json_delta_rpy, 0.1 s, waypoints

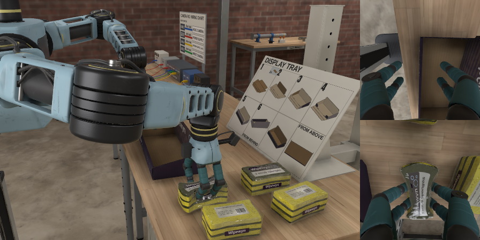R 441 -266 41, -1 0 -100, 8 -100 0, 28, tips 18 -23 129, 19 21 129, -19 21 129, -19 -21 129. L 366 91 74, 3 -1 -100, 100 -5 3, 74, tips 18 47 131, 19 -43 131, -19 -43 131, -19 44 131. Base. Camera 190 -857 460, 29 89 -36, 95 -32 -1

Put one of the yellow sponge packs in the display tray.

{"right": {"position": {"x": -0.1, "y": 0.3, "z": 21.1}, "rotation": {"roll": 0.0, "pitch": -0.5, "yaw": -0.4}, "grip": 0.00, "thumb": {"thumb_x": 0.0, "thumb_y": 22.0, "thumb_z": -8.0}, "index": {"index_x": 0.0, "index_y": -30.0, "index_z": -14.0}, "middle": {"middle_x": 0.0, "middle_y": -30.0, "middle_z": -14.0}, "ring": {"ring_x": 0.0, "ring_y": 30.0, "ring_z": -14.0}}, "left": {"position": {"x": 14.3, "y": 20.2, "z": 24.6}, "rotation": {"roll": -0.3, "pitch": 1.4, "yaw": -0.7}, "grip": 0.71, "thumb": {"thumb_x": 0.0, "thumb_y": 1.6, "thumb_z": -0.2}, "index": {"index_x": 0.0, "index_y": -4.3, "index_z": -0.1}, "middle": {"middle_x": 0.0, "middle_y": -4.0, "middle_z": -0.3}, "ring": {"ring_x": 0.0, "ring_y": 3.1, "ring_z": -0.6}}, "base": {"forward": -0.2, "left": 0.2, "turn_left": 0.0}}
